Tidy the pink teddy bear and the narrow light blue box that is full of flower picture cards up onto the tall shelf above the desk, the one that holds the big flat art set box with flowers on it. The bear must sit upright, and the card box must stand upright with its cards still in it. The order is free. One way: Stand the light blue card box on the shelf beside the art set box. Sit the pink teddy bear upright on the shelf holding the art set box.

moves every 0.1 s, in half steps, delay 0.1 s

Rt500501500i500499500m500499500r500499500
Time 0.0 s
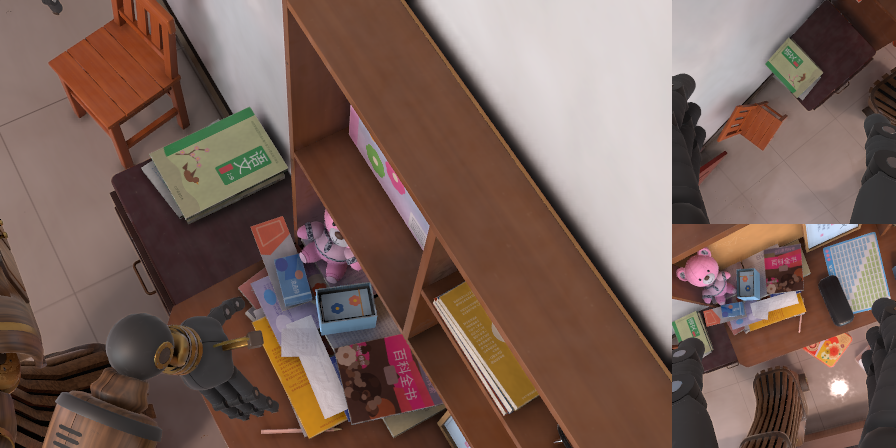C565 R474816348545587522521513403126t500425645i523574647m500574647r477574647e413787260 L395817516541590511469525408126t500576645i523426647m500426647r477426647e288785521

R505504504505504504500t500505500i500495500m500495500r500495500
R511514512512508510500
R522526525523516518500t500504500i500496500m500496500r500496500
R534540536532524527500t500503500i500496500m500496500r500496500
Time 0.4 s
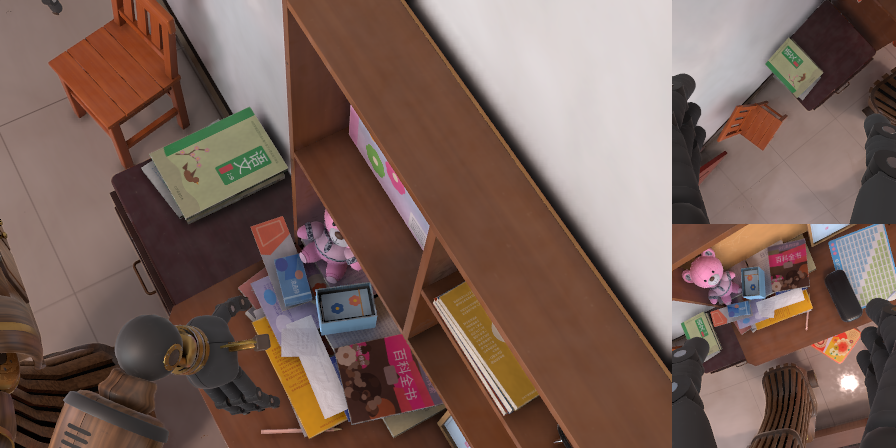C565 R478820352538588529511527404121t500430645i523568647m500568647r477568647e414785261 L395817516541590511469525408126t500576645i523426647m500426647r477426647e288785521

R542552543539532536500t500503500i500496500m500496500r500496500
R547560548547540543500t500503500
R547562548549544547500t500502501i500499500m500499500r500499500
R543562545547546548500t500509502i500496501m500496501r500496501
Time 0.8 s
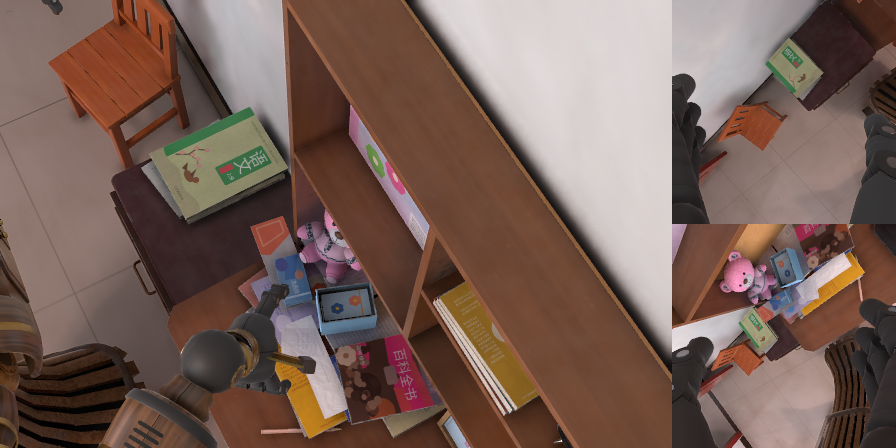C565 R487833363521584550470554421114t500433646i523565647m500565647r477565647e421780266 L395817516541590511469525408126t500576645i523426647m500426647r477426647e288785521

R539560541543548550500t500501500i500499500m500499500r500499500 L499498498
R534558536542550551500t500506501i500497500m500497500r500497500
R530554532540550552500t500499499i500501499m500501499r500501499
R525552528538550552500t500497498i500502499m500502499r500502499
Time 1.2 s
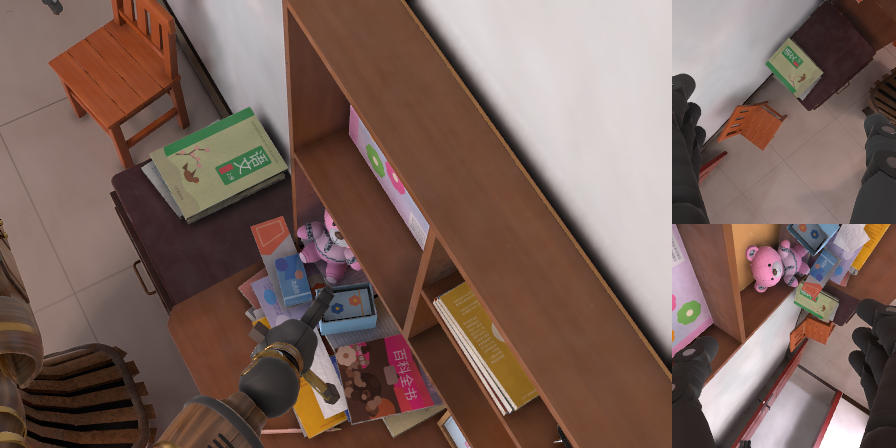C565 R494846371512572568425551459108t500437646i523562647m500562647r477562647e429779271 L395817516541590511469525408126t500576645i523426647m500426647r477426647e288785521

R522552520536550553500
R518550518534552554500
R513548516534552552500
R506546512534550552500
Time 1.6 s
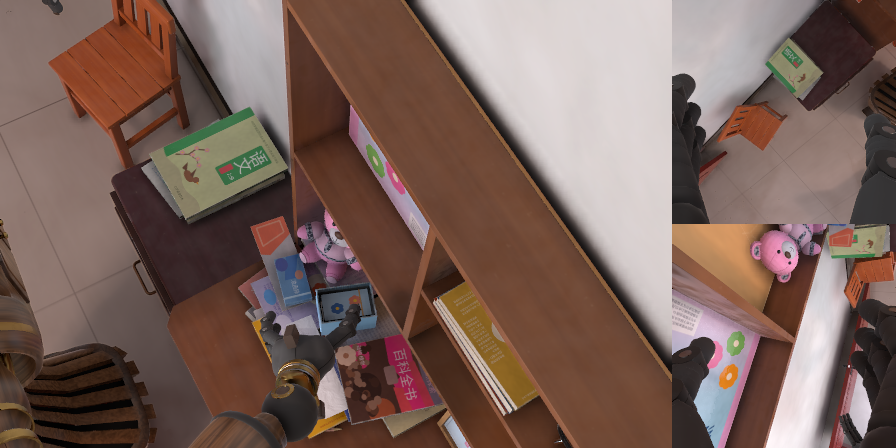C565 R498855374514560579403525498113t500433645i523564647m500564647r477564647e435784273 L395817516541590511469525408126t500576645i523426647m500426647r477426647e288785521

R502546508534550552500
R500544504534550552500
R496542502535550552500
R495542498537552551500
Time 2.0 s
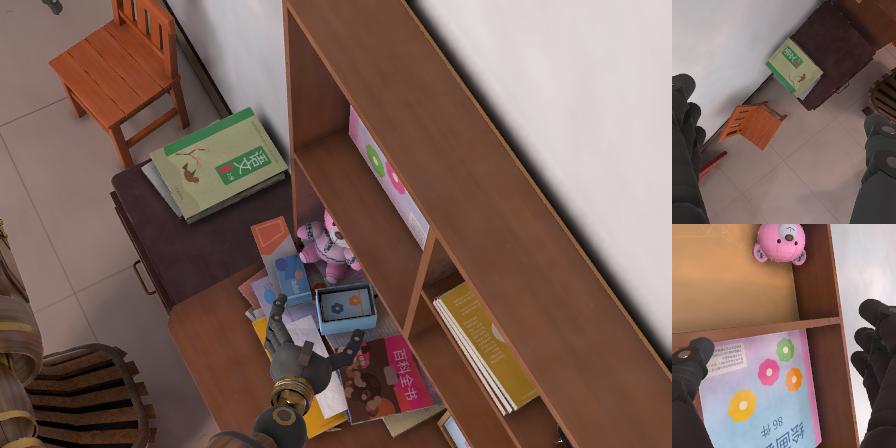C565 R498865376525545586409481536113t500433645i523564646m500564646r477564646e434798269 L395817516541590511469525408126t500576645i523426647m500426647r477426647e288785521

R494534496530544541500
R492522497521528528500e473570478
R495516498514520520500e477554485
R496514500513518516500e484540490
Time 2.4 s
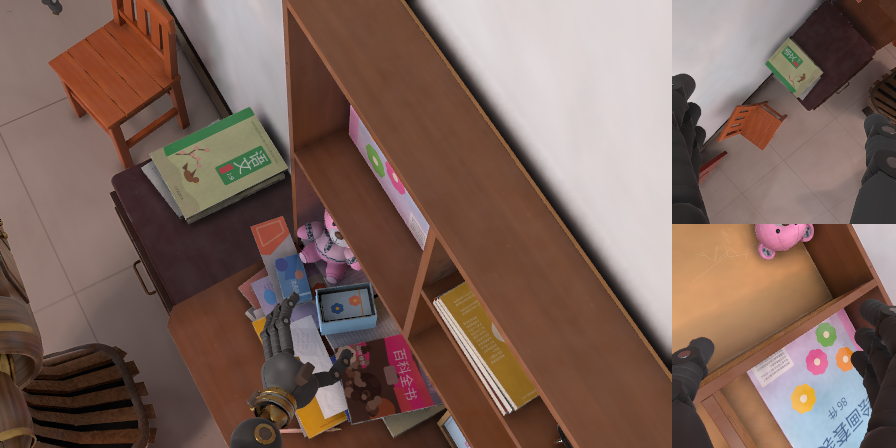C565 R497871375537537585429452551113t500433645i523564646m500564646r477564646e428814263 L395817515541590511469525408126t500576645i523426647m500426647r477426647e288785521

R496512500513518516500e487528493
R497514499514518518500e486528494
R495516498514520520500e480544492
R494518496517524520500
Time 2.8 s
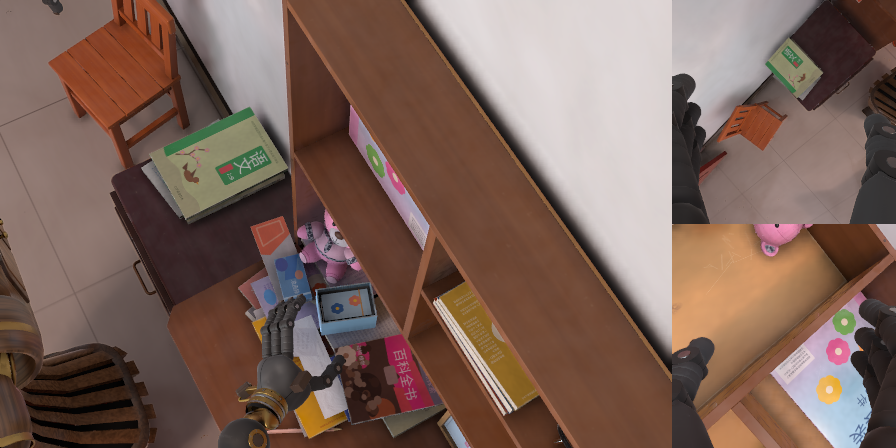C565 R497874375544533583444438555113t500433645i523564646m500564646r477564646e425822262 L395817516541590511469525408126t500576645i523426647m500426647r477426647e288785521

R495516498518526522500
R493518499519524524500
R494522501524530528500
R494528501532538536500
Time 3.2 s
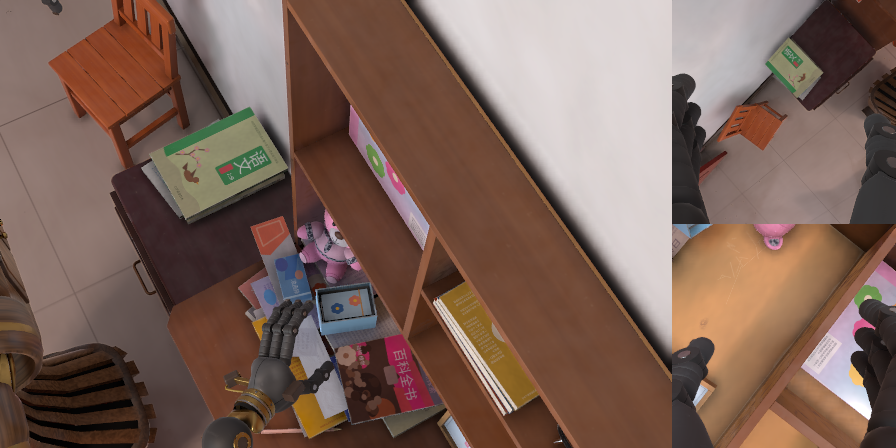C565 R495879375557530577474418551113t500433645i523564646m500564646r477564646e416839261 L395817516541590511469525408126t500576645i523426647m500426647r477426647e288785521

R492530506536542540500
R493532508537540542500
R495532512537538542500
R499534516538538543500
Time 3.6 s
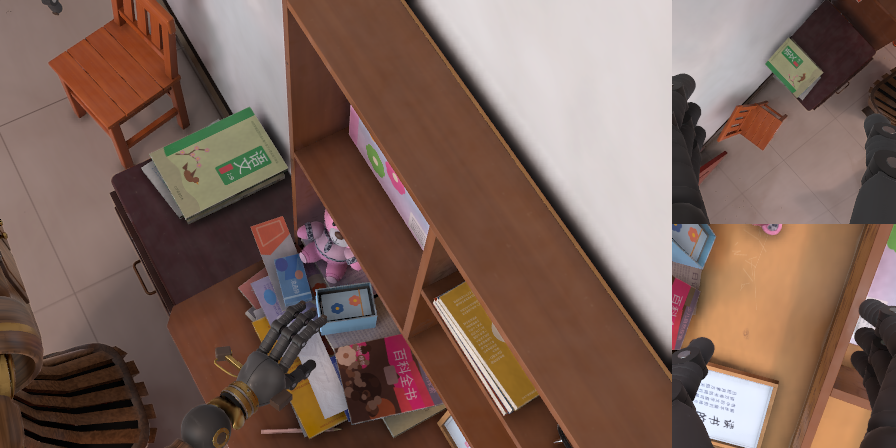C565 R495886376568529567510405531113t500433645i523564646m500564646r477564646e400867271 L395817515541590511469525408126t500576645i523426647m500426647r477426647e288785521

R501536520541538544500
R502538526543538545500
R503542532544538547500
R506546538547538548500
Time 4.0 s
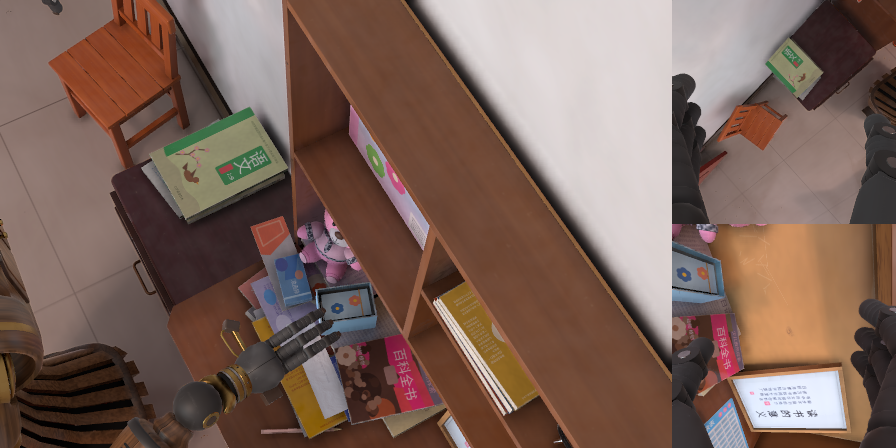C565 R495894381575534556546412491113t500433645i523564646m500564646r477564646e387889293 L395817515541590511469525408126t500576645i523426647m500426647r477426647e288785521

R508550543550538549500
R511554548550538549500
R516556553548540550500
R517558554548542550500
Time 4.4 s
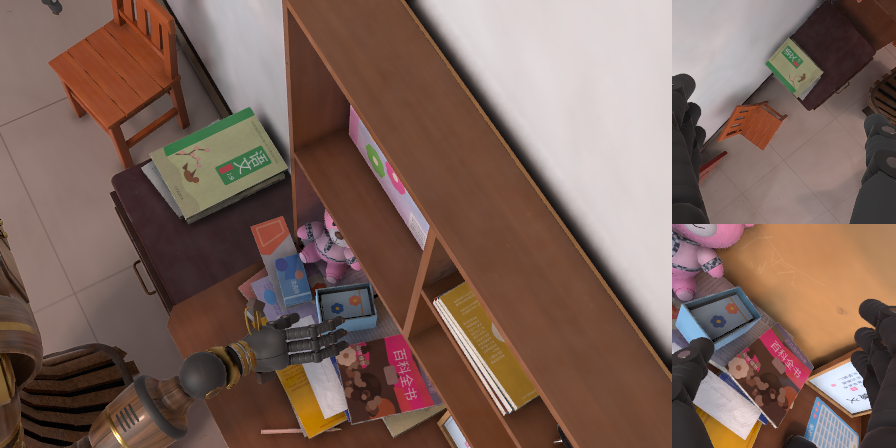C565 R498906392577543548564445446113t500433645i523564646m500564646r477564646e381901322 L395817516541590511469525408126t500576645i523426647m500426647r477426647e288785521

R519560555547544548500
R518556554541544544500
R516550548533540537500
R511538539525532528500
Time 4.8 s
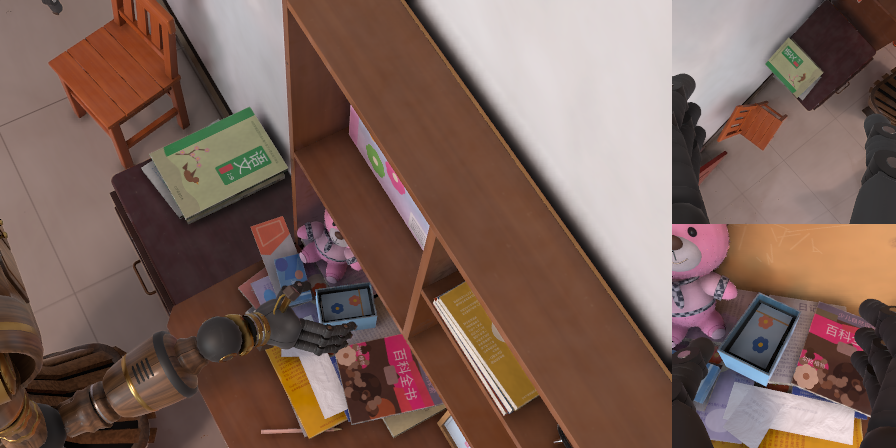C565 R502919403575554538553487416113t500433645i523564646m500564646r477564646e382903345 L395817516541590511469525408126t500576645i523426647m500426647r477426647e288785521

R506524529519522520500
R501512515510512511500
R500504504
R500500500501502502500
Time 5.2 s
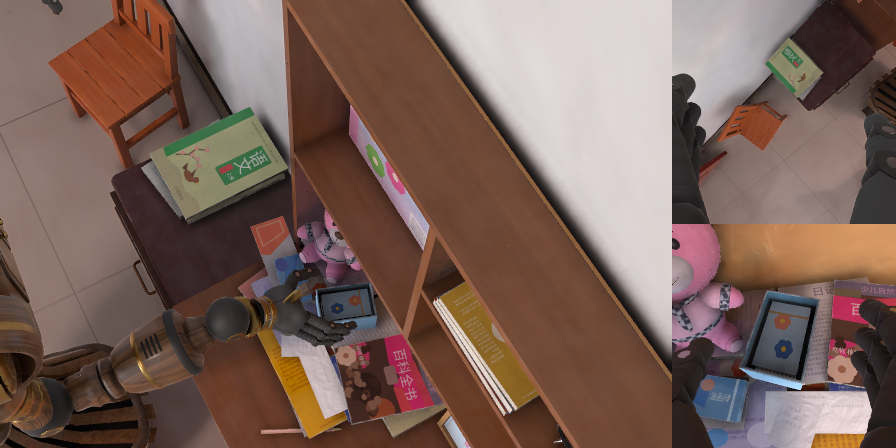C565 R503923407573558535544500410113t500433645i523564646m500564646r477564646e383902352 L395817516541590511469525408126t500576645i523426647m500426647r477426647e288785521

hold
hold
R500502500t500502500i500499500m500499500r500499500
R504512503499500498500t500505501i500498500m500498500r500498500
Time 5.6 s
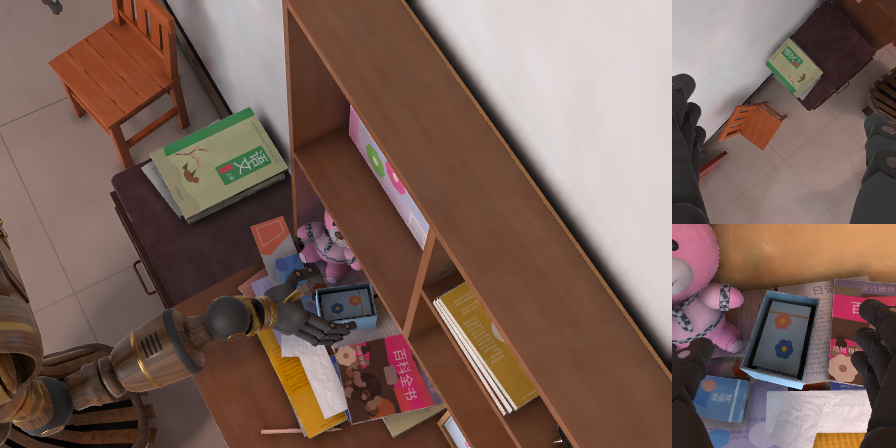C565 R503923407573558535543500410112t500434645i523564646m500564646r477564646e383902352 L395817516541590511469525408126t500576645i523426647m500426647r477426647e288785521

R508524507499502498500t500512502i500495501m500495501r500495501
R514536513t500503501i500498501m500498501r500498501
R517548516502504499500t500510501i500495501m500495501r500495501
R518550513t500498499i500498500m500498500r500498500
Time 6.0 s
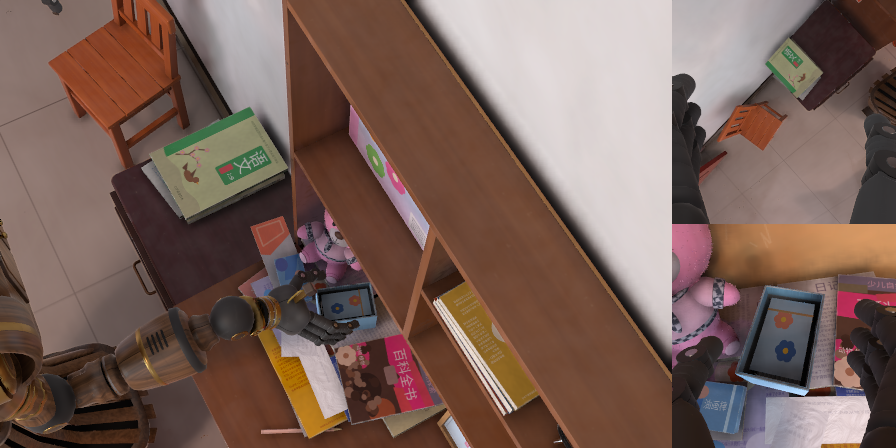C565 R506931410574558534541500409103t500440646i523561647m500561647r477561647e385902354 L395817516541590511469525408126t500576645i523426647m500426647r477426647e288785521

R514544511500502500500t500502500
R513536507500502500500t500509501i500494501m500494501r500494501
R511530503t500500499i500500499m500500499r500500499
R510526502t500497499i500501499m500501499r500501499
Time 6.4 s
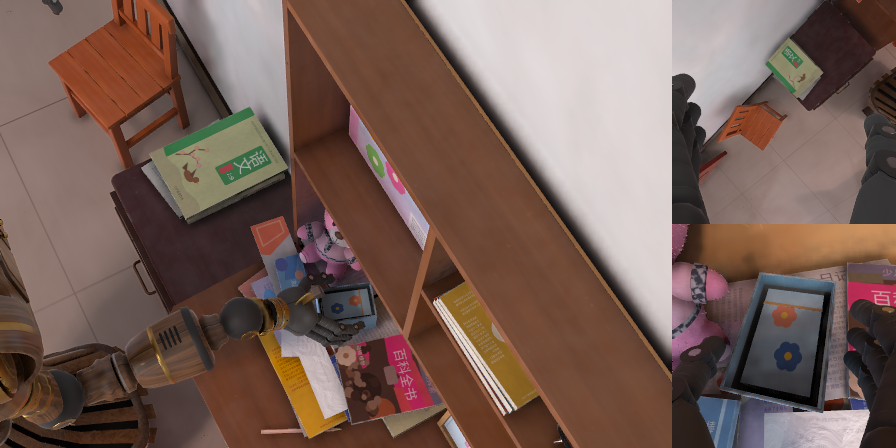C565 R509940412575558533540500408094t500445646i523557647m500557647r477557647e388901355 L395817516541590511469525408126t500576645i523426647m500426647r477426647e288785521

R507520501
R504512500
hold
hold
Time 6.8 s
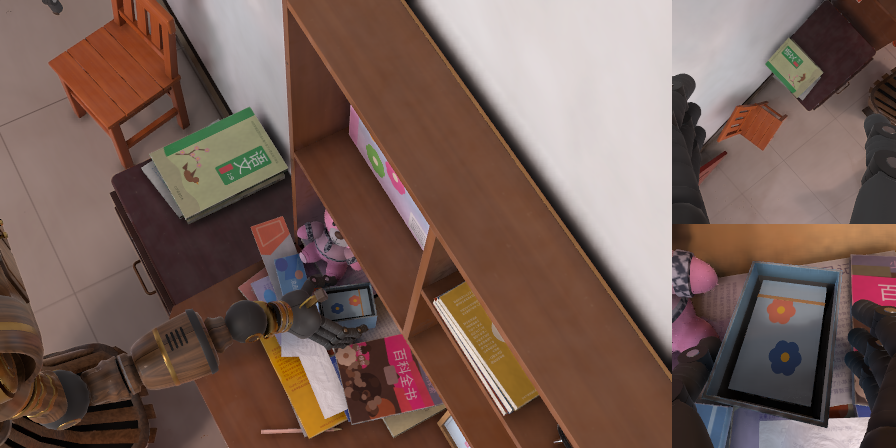C565 R510943412575558533540500408101t500440645i523559646m500559646r477559646e390901354 L395817516541590511469525408126t500576645i523426647m500426647r477426647e288785521

Rt500499500
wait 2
Rt500509500i500491500m500491500r500491500
Rt500512500i500487500m500487500r500487500
Ri500487500m500487500r500487500
Rt500508500i500487500m500487500r500487500
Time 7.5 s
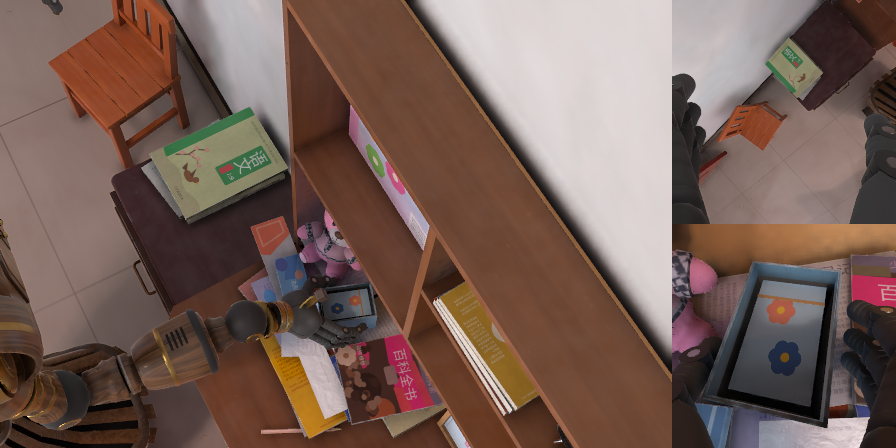C565 R510943412575558533540500408086t500447645i523550646m500550646r477550646e390901354 L395817516541590511469525408126t500576645i523426647m500426647r477426647e288785521

Ri500488500m500488500r500488500
Rt500505500i500500501m500495500r500495500
Rt500496500i500502500m500495500r500495500
Rt500501500i500497500m500498500r500499500
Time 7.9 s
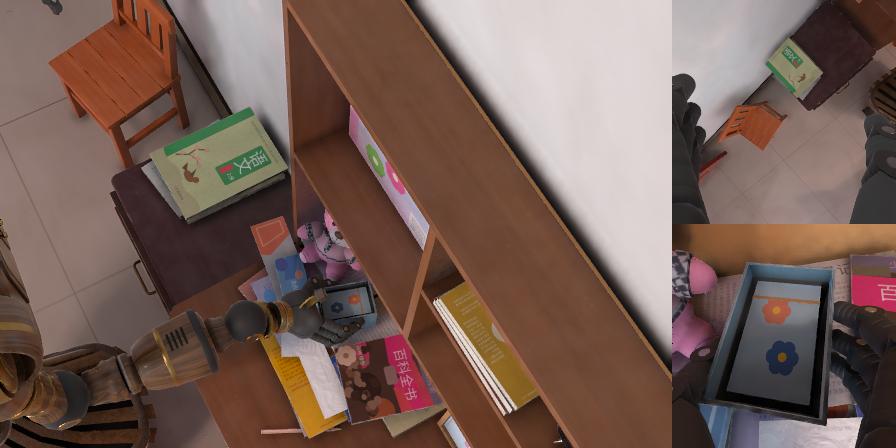C565 R510943412575558533540500408074t500450645i523545647m500541647r477539646e390901354 L395817516541590511469525408126t500576645i523426647m500426647r477426647e288785521

Rt500507500i500493499m500495500r500496500
Rt500514499i500490499m500493499r500494499
Rt500513500i500492500
Rt500514499i500489499m500489499r500491499
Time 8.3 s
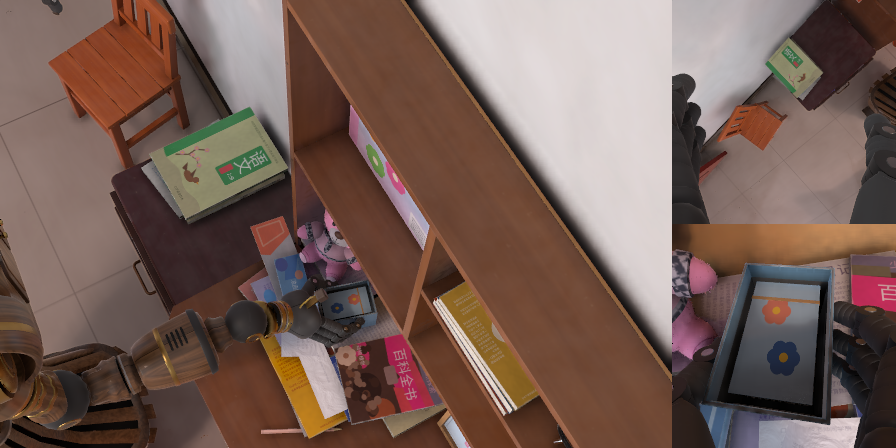C565 R510943412575558533540500408070t500453645i523543647m500540646r477538646e390901355 L395817516541590511469525408126t500576645i523426647m500426647r477426647e288785521

Ri500488499r500490499
Rm500489499
hold
R498490501
R497478499
R496462497
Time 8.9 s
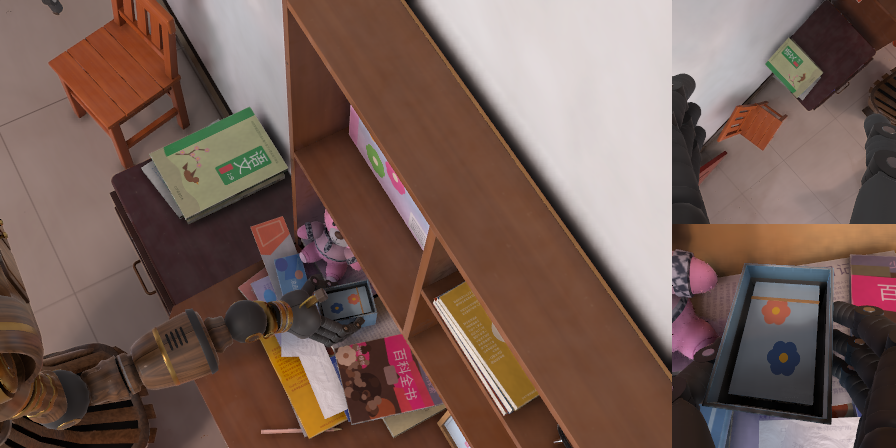C565 R510942412575558533540500408069t500453645i523542647m500539647r477537646e389901355 L395817516541590511469525408126t500576645i523426647m500426647r477426647e288785521

R494448496
R489436492
R486426485500496500500
R480418479499494498500
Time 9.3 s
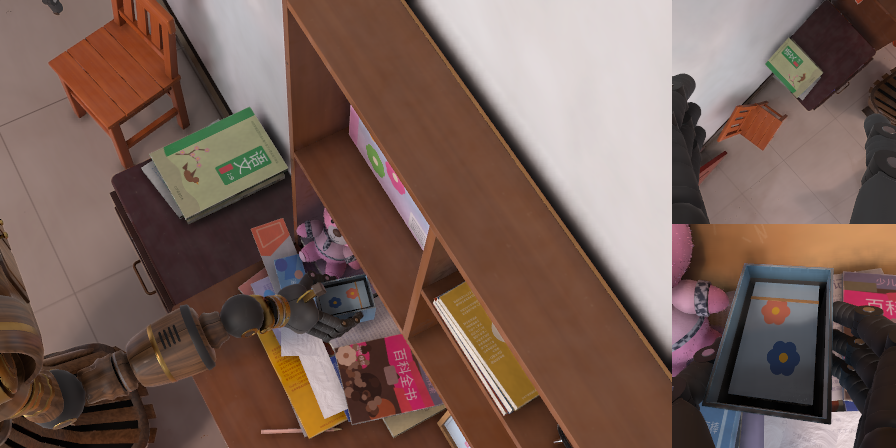C565 R508930410575558533540500408069t500453645i523542647m500539647r477537646e387902354 L395817516541590511469525408126t500576645i523426647m500426647r477426647e288785521

R475410472499492498500
R472406467500490500500
R471406465500490500500
R472404467500490500500
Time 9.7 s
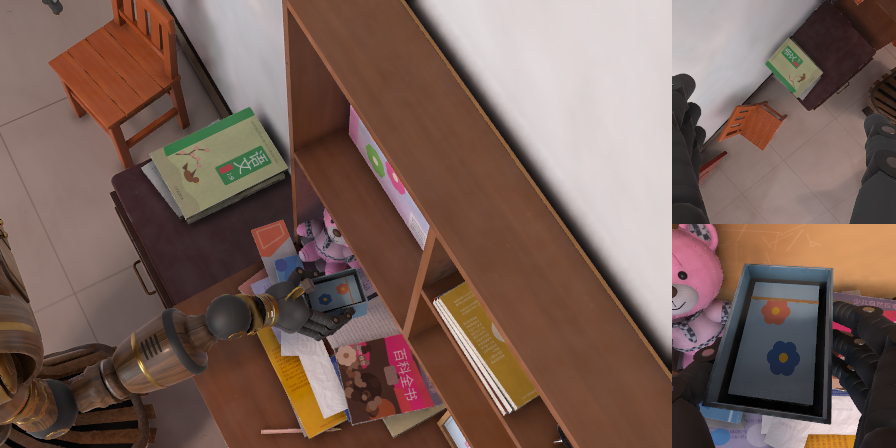C565 R502910404573557538546500411069t500453645i523542647m500539647r477537646e386902347 L395817516541590511469525408126t500576645i523426647m500426647r477426647e288785521

R474402471502492499500
R477400473502492499500
R482400478501492502500
R488398481500494500500
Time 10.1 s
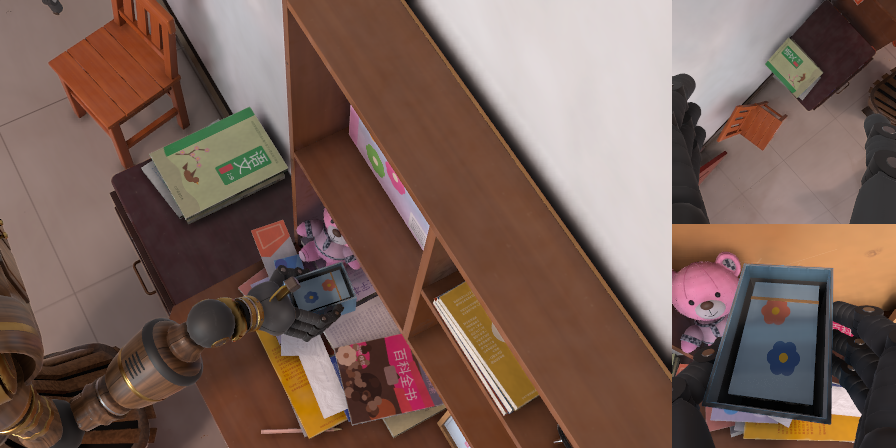C565 R497889398570557543552500415069t500453645i523542647m500539647r477537646e394902339 L395817516541590511469525408126t500576645i523426647m500426647r477426647e288785521

R492396484500496500500
R495396489
R499394494500498500500
R500400496500498500500
